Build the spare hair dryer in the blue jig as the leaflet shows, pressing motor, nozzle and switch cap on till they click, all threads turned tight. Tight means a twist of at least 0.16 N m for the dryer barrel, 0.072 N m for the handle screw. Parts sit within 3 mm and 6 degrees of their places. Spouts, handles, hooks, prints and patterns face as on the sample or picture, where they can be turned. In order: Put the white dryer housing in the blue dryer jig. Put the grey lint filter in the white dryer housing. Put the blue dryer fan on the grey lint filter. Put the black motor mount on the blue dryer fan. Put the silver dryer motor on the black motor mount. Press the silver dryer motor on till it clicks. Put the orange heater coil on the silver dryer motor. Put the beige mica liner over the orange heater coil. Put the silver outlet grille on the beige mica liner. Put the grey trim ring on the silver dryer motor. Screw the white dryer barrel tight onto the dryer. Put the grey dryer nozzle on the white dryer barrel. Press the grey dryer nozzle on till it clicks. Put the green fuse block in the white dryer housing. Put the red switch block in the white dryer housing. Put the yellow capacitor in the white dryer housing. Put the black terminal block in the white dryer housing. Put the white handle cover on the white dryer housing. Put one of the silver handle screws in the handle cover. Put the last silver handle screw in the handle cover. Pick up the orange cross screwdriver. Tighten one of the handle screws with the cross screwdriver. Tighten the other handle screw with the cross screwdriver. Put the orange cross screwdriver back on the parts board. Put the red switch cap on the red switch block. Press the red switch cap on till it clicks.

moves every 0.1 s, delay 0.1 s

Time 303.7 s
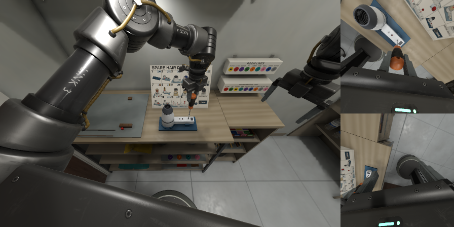C549 R597576321500600500553500415110e624491266 L526603363500600500585500552031e477513325

L500495500500491500500
L500496500500480500500
L500498499500465500500
L500500499500454500500
L500500499500449500500
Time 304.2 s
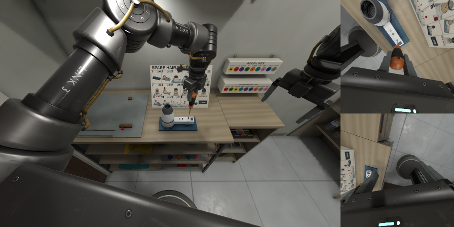C549 R597576321500600500553500415110e624491266 L526602363500600500567500574031e476513325

L500500500500447500500
L500499500500446500500
L500500499499446500500
L500500499499448500500e501506502
L501500499500448500500e501502500
